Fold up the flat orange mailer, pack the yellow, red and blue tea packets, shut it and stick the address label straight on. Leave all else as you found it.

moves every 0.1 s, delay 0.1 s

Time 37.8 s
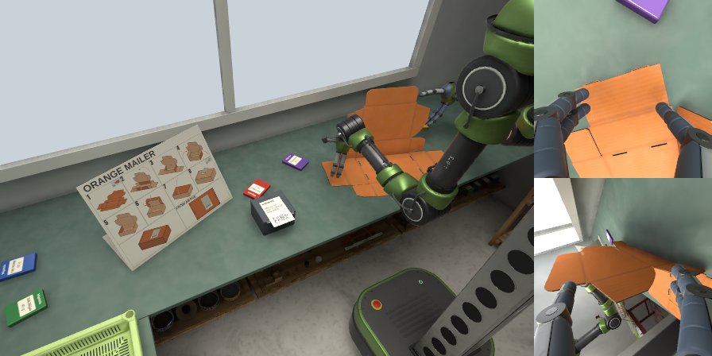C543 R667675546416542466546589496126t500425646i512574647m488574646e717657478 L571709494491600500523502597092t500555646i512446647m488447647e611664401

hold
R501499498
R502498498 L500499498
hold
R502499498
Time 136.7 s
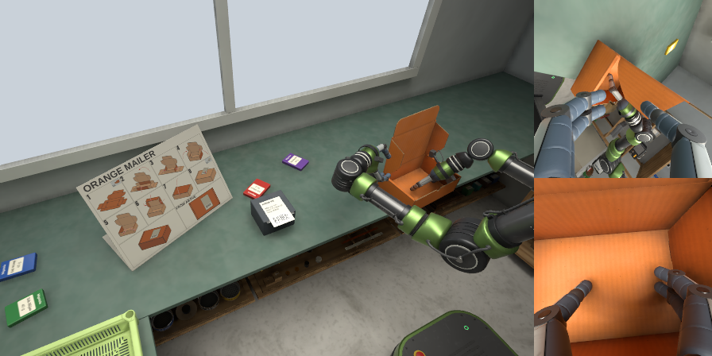C543 R653715475482590540587495550086t500448646i512550647m488551646e736664398 L600674456572556540516430570052t500536645i512466647m488466647e621658363

L468439499498495482500
Rm500496501 L474445510498496482500
L484455523498496482500
L504481533498496482500
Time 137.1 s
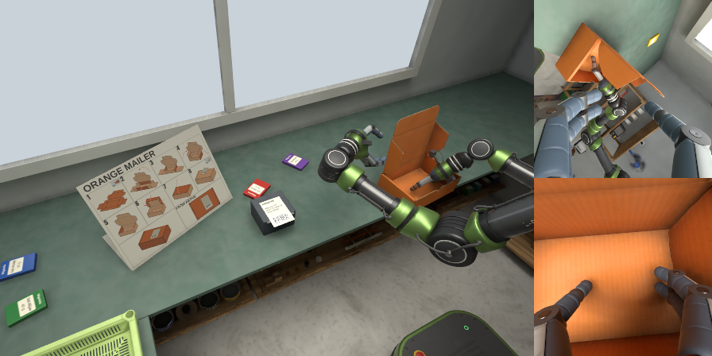C543 R653715475482590539587496550086t500448646i512550647m488551646e736664398 L590654455580542543498430572059t500539645i512463647m488463646e613654366

Rt500501500 L525507539498495482500
Rm500496502 L541527538497495482500
L548534535498495483500
L548527530502497489500
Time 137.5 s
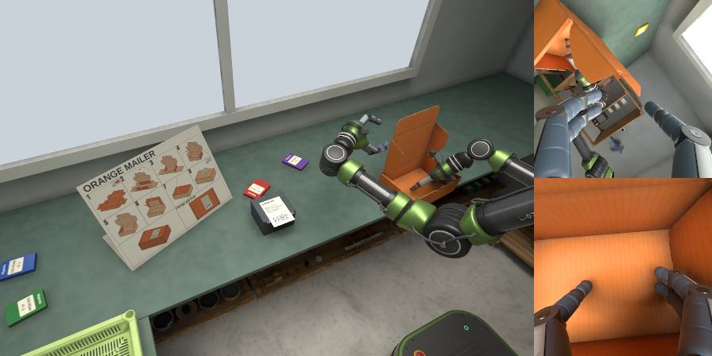C543 R653715475482590540587495550085t500448645i512550647m488551646e736663398 L597653468585524546479435573059t500539645i512463647m488463646e616654370

L545517525507499497500
Rt500500501 L536508519513500504500
L526504514516500507500
L516503508519500510500
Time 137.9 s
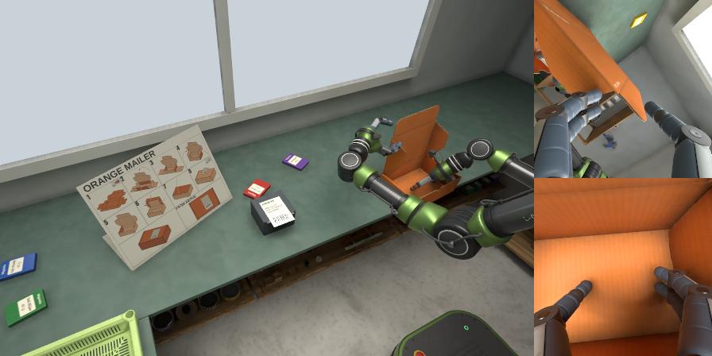C543 R653715475483590540587495549085t500448645i512550647m488551647e736663398 L609658476586517548475432569059t500539645i512463646m488463646e620656371

L509501504521500511500
L505501500522500512500
L504502498522500512500
Rm500496501 L504502496523500512500
